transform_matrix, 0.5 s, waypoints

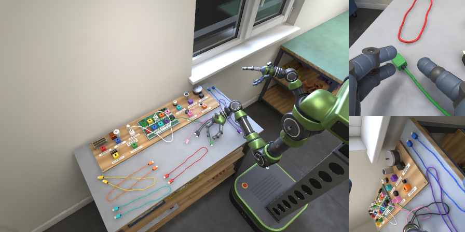R 562 -70 1024, 69 37 -62, -44 -46 -77, 126, tips 0 -75 145, 12 74 146, -12 74 146. L 427 341 841, -42 80 -43, 91 35 -23, 24, tips 0 21 145, 12 -20 147, -12 -20 147. Base. Camera -53 923 1995, 51 -33 -79, -56 -83 -2
right matrix: 0.575 -0.439 0.690 0.562 -0.803 -0.464 0.374 -0.070 0.156 -0.769 -0.620 1.024; gripper: 0.126; thumb: 0.000 -0.075 0.145; index: 0.012 0.074 0.146; middle: -0.012 0.074 0.146
left matrix: 0.039 0.908 -0.418 0.427 0.486 0.349 0.802 0.341 0.873 -0.234 -0.427 0.841; gripper: 0.024; thumb: 0.000 0.021 0.145; index: 0.012 -0.020 0.147; middle: -0.012 -0.020 0.147
base: 0.000 0.000 0.000

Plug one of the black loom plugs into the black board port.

right matrix: 0.575 -0.439 0.690 0.562 -0.803 -0.464 0.374 -0.070 0.156 -0.770 -0.619 1.024; middle: -0.012 0.074 0.147
left matrix: 0.221 0.970 -0.102 0.507 0.440 -0.006 0.898 0.381 0.871 -0.243 -0.428 0.878; index: 0.012 -0.019 0.147; middle: -0.012 -0.020 0.146
